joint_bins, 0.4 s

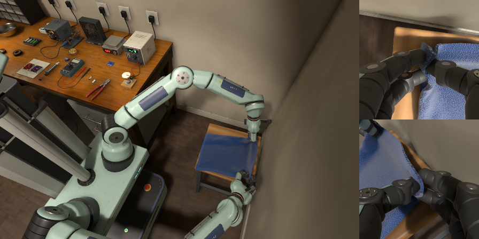R joints 0 89 53 62 140 -26 -96, 723 321 563, 21 82 -53, 79 -46 -40, 0, tips 0 -9 177, 15 7 178, -15 8 179. L joints 43 47 31 69 -61 65 80, 695 561 580, 21 1 -98, 22 -97 4, 0, tips 0 20 174, 15 1 177, -15 2 176. Torso joints 190. Camera 578 -98 1588, -26 50 -82, 92 39 -5

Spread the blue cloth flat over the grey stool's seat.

128 128 128 128 128 128 128 0 128 128 128 128 128 128 128 128 128 124 135 129 133 120 120 130 0 128 128 128 128 128 128 128 128 128 127
